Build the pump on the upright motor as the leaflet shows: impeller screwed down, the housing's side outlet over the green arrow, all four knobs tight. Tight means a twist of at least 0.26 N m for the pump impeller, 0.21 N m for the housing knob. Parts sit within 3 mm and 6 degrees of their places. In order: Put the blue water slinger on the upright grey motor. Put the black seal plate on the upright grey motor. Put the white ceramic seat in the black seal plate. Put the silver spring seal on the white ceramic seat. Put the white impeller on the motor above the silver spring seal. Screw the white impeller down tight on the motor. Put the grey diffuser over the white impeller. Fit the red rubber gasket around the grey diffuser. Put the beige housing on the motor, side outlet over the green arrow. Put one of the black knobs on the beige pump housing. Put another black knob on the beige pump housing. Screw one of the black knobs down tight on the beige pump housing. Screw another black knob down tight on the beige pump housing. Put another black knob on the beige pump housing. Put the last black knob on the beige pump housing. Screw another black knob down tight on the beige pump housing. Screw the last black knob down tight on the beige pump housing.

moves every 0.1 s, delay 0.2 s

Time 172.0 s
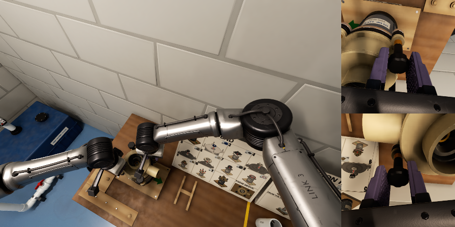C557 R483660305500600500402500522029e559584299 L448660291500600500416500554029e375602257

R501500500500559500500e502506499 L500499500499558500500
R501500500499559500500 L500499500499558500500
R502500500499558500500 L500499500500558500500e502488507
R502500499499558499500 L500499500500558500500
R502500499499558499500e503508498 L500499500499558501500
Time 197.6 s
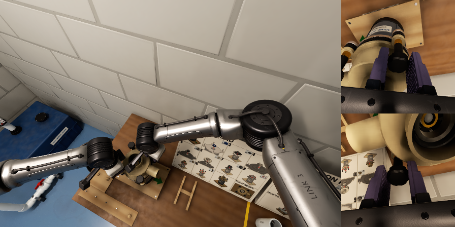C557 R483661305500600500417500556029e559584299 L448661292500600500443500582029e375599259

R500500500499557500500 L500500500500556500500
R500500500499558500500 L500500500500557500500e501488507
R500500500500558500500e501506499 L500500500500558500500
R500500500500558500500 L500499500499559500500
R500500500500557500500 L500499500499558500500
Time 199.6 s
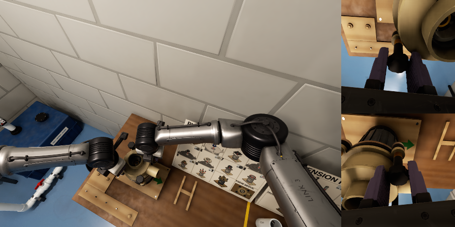C557 R483661305500600500598500478030e562596296 L448661292499600500583500444029e377585266

R501500501
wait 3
L500498500
hold
hold
R501500501500501500515 L500498500500500500515
R501500501500501500510 L500498500500500500511
hold
hold
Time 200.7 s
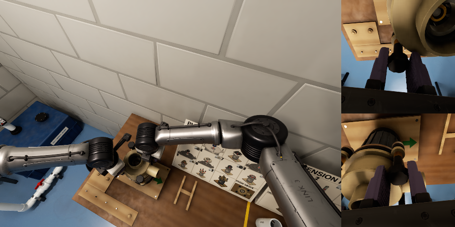C557 R483661304500600500595500469029e562596296 L448661292500600500578500437029e377584266

hold
hold
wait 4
L500501500
hold
hold
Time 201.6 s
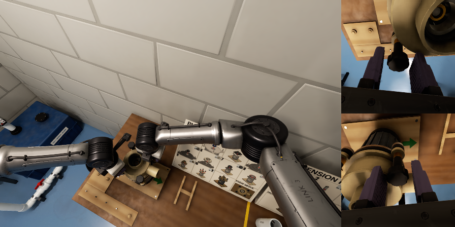C557 R483661305500600500595500469039e562596296 L448660292500600500578500437040e377584266

hold
R500493500 L499493500
R504485500500500500531 L496485499500499500530
R517477502500503500500 L482477498500492500500
R532474504500507500500e533483502 L467474497500483500500
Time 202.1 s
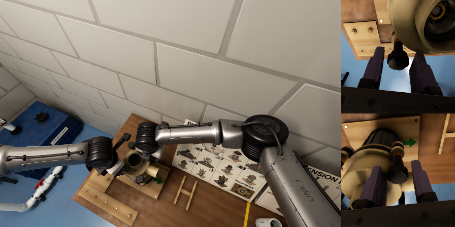C557 R483659305500600500595500469039e562596296 L448658291500600500578500437040e376584266

R544474505500510500500e543480500 L457474495500477500500
R548476505500511500500 L452476495500474500500
R549479505500511499500 L452479495500474500500
R545482505500510499500 L455482495500477500500
R535486504500506500500 L466486496500485500500
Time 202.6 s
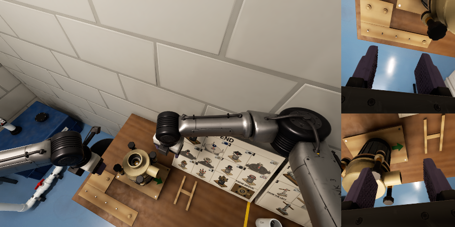C557 R502646307499600500589501455070e580588296 L429646289500600500595500468061e364576251

R523491502499503500500 L478491498500492500500
R511496501 L489496499
hold
hold
hold
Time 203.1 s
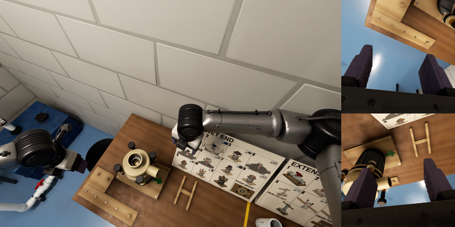C557 R515641308500600500586500448070e595584293 L416640288500600500599500487070e356573235

hold
R500500500
hold
hold
hold
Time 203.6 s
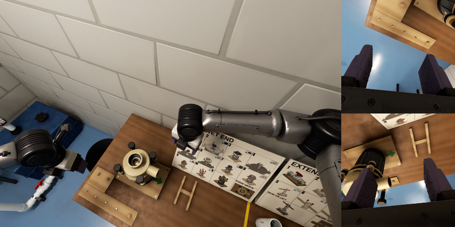C557 R515641309500600500586500448070e595584293 L416641288500600500599500487070e356573235

hold
hold
hold
hold
hold
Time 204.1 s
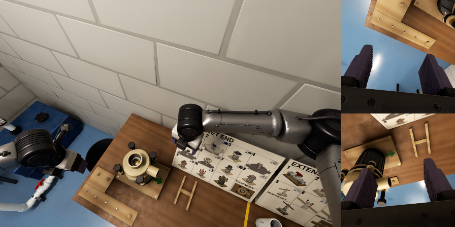C557 R515641309500600500586500448070e595584293 L416641288500600500599500487070e356573236

done
